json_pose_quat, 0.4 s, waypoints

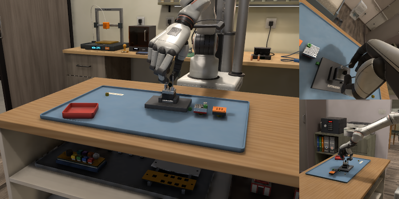R 664 26 87, -1 -17 -99, 99 -14 1, 11, tips 24 44 155, 25 90 157, 9 61 105, -14 57 94, -30 56 85. Base. Camera 1500 342 312, -87 -40 -30, -42 91 1
{"arm": {"position": [0.664, 0.026, 0.087], "rotation": [0.059, 0.754, 0.651, -0.059], "gripper": 0.011, "thumb": [0.024, 0.044, 0.155], "index": [0.025, 0.090, 0.157], "middle": [0.009, 0.061, 0.105], "ring": [-0.014, 0.057, 0.094], "little": [-0.030, 0.056, 0.085]}, "base": [0.000, 0.000, 0.000]}

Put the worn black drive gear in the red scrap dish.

{"arm": {"position": [0.663, 0.028, 0.067], "rotation": [0.062, 0.740, 0.668, -0.055], "middle": [0.009, 0.061, 0.106], "ring": [-0.014, 0.057, 0.093], "little": [-0.030, 0.056, 0.084]}}
